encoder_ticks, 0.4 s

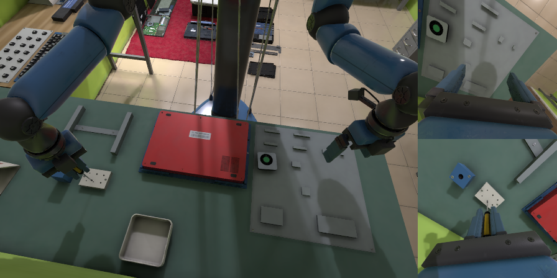R joints 13 36 51 0 -87 -67, 625 -340 98, 0 0 -100, -81 59 0, 18. L joints 17 11 97 0 -108 0, 480 339 135, 0 0 -100, -30 95 0, 94. Torso joints 787. Base. Camera 794 19 633, -51 -7 -86, -16 99 2
2194,2460,2624,2046,1060,1289,18,2244,2170,3151,2048,824,2050,94,787,0,0,2048

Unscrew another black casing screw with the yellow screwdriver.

2194,2464,2606,2046,1075,1289,0,2244,2170,3151,2049,824,2050,94,787,0,0,2048
